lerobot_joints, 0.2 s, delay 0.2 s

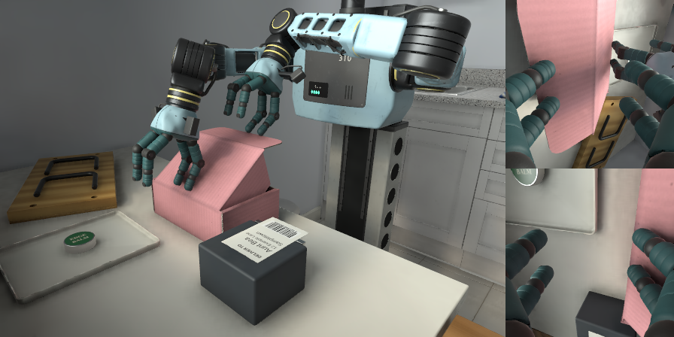R joints 91 7 -87 60 -108 81 54, 633 -17 118, 36 0 -93, -93 1 -36, 71, tips 19 -43 131, 19 44 132, -19 44 132, -19 -43 131. L joints 99 21 -83 119 -114 100 95, 447 8 206, 60 1 -80, 80 2 60, 57, tips 19 36 131, 19 -37 131, -19 -37 131, -19 37 131. Torso joints 596. Base. Camera 936 524 348, -66 -67 -33, -71 70 0
{"right_j1.pos": 90.8, "right_j2.pos": 6.9, "right_j3.pos": -86.9, "right_j4.pos": 59.7, "right_j5.pos": -107.9, "right_j6.pos": 80.6, "right_j7.pos": 54.2, "right_grip.pos": 63, "right_thumb_x.pos": 18.6, "right_thumb_y.pos": -43.1, "right_thumb_z.pos": 131.0, "right_index_x.pos": 18.6, "right_index_y.pos": 43.6, "right_index_z.pos": 131.6, "right_middle_x.pos": -18.6, "right_middle_y.pos": 44.1, "right_middle_z.pos": 131.7, "right_ring_x.pos": -18.6, "right_ring_y.pos": -43.0, "right_ring_z.pos": 131.2, "left_j1.pos": 99.3, "left_j2.pos": 21.2, "left_j3.pos": -82.7, "left_j4.pos": 119.2, "left_j5.pos": -114.3, "left_j6.pos": 99.8, "left_j7.pos": 95.2, "left_grip.pos": 51, "left_thumb_x.pos": 18.9, "left_thumb_y.pos": 36.3, "left_thumb_z.pos": 130.7, "left_index_x.pos": 18.6, "left_index_y.pos": -36.5, "left_index_z.pos": 131.1, "left_middle_x.pos": -18.6, "left_middle_y.pos": -36.6, "left_middle_z.pos": 130.9, "left_ring_x.pos": -18.6, "left_ring_y.pos": 36.6, "left_ring_z.pos": 130.9, "t1.pos": 596.0, "forward.pos": 0.0, "left.pos": 0.0, "turn_left.pos": 0.0}

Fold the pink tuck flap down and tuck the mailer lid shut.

{"right_j1.pos": 90.5, "right_j2.pos": 7.0, "right_j3.pos": -87.1, "right_j4.pos": 60.0, "right_j5.pos": -108.1, "right_j6.pos": 80.3, "right_j7.pos": 54.4, "right_grip.pos": 66, "right_thumb_x.pos": 18.6, "right_thumb_y.pos": -43.1, "right_thumb_z.pos": 130.9, "right_index_x.pos": 18.6, "right_index_y.pos": 47.2, "right_index_z.pos": 131.6, "right_middle_x.pos": -18.6, "right_middle_y.pos": 43.1, "right_middle_z.pos": 130.7, "right_ring_x.pos": -18.6, "right_ring_y.pos": -42.8, "right_ring_z.pos": 131.0, "left_j1.pos": 96.6, "left_j2.pos": 21.2, "left_j3.pos": -86.9, "left_j4.pos": 122.4, "left_j5.pos": -119.7, "left_j6.pos": 98.7, "left_j7.pos": 99.5, "left_grip.pos": 51, "left_thumb_x.pos": 18.8, "left_thumb_y.pos": 36.7, "left_thumb_z.pos": 130.7, "left_index_x.pos": 18.6, "left_index_y.pos": -37.4, "left_index_z.pos": 131.1, "left_middle_x.pos": -18.6, "left_middle_y.pos": -37.5, "left_middle_z.pos": 130.9, "left_ring_x.pos": -18.6, "left_ring_y.pos": 37.3, "left_ring_z.pos": 130.9, "t1.pos": 595.8, "forward.pos": 0.1, "left.pos": 0.1, "turn_left.pos": 0.0}
